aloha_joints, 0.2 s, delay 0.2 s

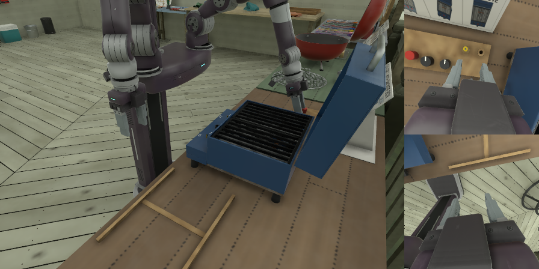R joints 57 9 20 133 1 19 -58, 200 -397 216, 0 1 -100, 0 -100 -1, 60. L joints -2 51 7 98 -29 1 30, 568 174 119, 39 0 -92, -1 -100 0, 44. Torso joints 723. Base. Camera 688 -804 594, -43 70 -56, 85 52 0
[-0.032, 0.890, 0.125, 1.712, -0.498, 0.017, 0.522, 0.47, 0.994, 0.152, 0.348, 2.316, 0.015, 0.333, -1.006, 0.64, 0.723, 0.000, 0.000, 0.000]

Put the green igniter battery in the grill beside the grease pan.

[-0.032, 0.894, 0.118, 1.714, -0.496, 0.016, 0.520, 0.47, 0.994, 0.152, 0.348, 2.316, 0.014, 0.332, -1.005, 0.64, 0.723, 0.015, 0.000, 0.000]
